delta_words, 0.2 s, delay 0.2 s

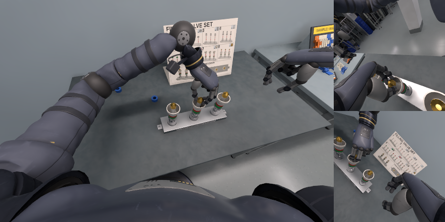R 352 263 277, 1 100 0, -47 0 88, 28, tips 15 25 125, 23 68 126, 6 68 126, -10 40 66, -21 39 59. L 130 345 287, 1 100 0, -90 1 44, 14, tips 20 -33 124, 24 -65 126, 5 -59 122, -10 -43 56, -22 -42 51. Base. Camera 503, 0 83 55, 100 0 0

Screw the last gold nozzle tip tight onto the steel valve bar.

R near 1 tipaway 0 close 1t500499500m500500500r500500500l500500499 L near 3 ccw 15 open 7t499503500i500499500m500494502r500500500l500500500 B500500500
